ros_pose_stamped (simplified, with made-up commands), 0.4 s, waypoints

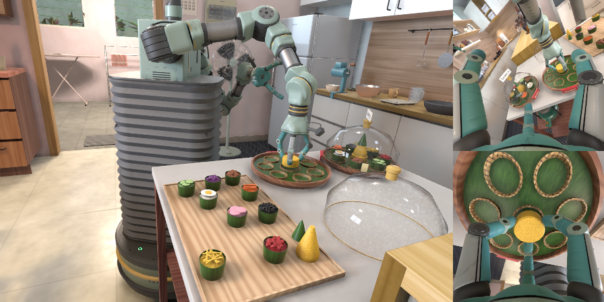R 514 -244 775, 0 0 -100, -95 -30 0, 51, tips 0 -32 147, 29 17 146, -30 17 147. L 434 28 998, 52 -85 -7, -85 -51 -11, 142, tips 0 82 147, 71 -41 147, -71 -41 147. Base. Camera 398 -1141 1110, -11 93 -35, 99 14 5
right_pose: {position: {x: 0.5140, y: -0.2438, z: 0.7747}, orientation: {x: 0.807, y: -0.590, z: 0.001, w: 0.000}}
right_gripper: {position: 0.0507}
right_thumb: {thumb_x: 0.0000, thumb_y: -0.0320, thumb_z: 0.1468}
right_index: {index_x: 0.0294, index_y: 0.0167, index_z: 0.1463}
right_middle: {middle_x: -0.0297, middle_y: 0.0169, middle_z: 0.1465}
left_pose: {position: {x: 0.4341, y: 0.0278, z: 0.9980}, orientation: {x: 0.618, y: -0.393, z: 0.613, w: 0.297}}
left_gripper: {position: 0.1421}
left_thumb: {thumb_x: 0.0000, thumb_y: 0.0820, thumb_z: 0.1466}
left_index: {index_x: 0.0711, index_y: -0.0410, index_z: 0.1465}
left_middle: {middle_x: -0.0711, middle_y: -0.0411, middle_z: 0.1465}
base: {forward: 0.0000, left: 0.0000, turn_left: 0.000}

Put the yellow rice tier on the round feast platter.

right_pose: {position: {x: 0.5145, y: -0.2433, z: 0.7601}, orientation: {x: 0.807, y: -0.590, z: -0.001, w: -0.001}}
right_gripper: {position: 0.0367}
right_thumb: {thumb_x: 0.0000, thumb_y: -0.0295, thumb_z: 0.1463}
right_index: {index_x: 0.0269, index_y: 0.0152, index_z: 0.1458}
right_middle: {middle_x: -0.0262, middle_y: 0.0149, middle_z: 0.1460}
left_pose: {position: {x: 0.4341, y: 0.0277, z: 0.9980}, orientation: {x: 0.618, y: -0.393, z: 0.613, w: 0.297}}
base: {forward: -0.0002, left: -0.0001, turn_left: 0.000}
